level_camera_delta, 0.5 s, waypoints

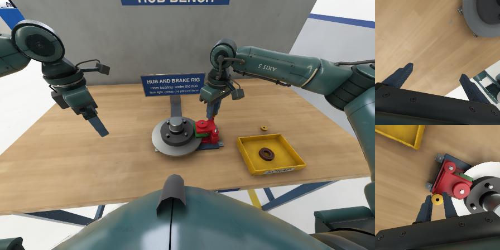R 95 316 366, 0 100 1, -75 1 -66, 24. L -278 270 277, 0 100 0, 65 0 -76, 110. Base. Head -5 46. Camera 412, 0 72 69, 100 0 0

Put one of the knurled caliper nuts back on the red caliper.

R500508500500468500489 L500500500 B500500500
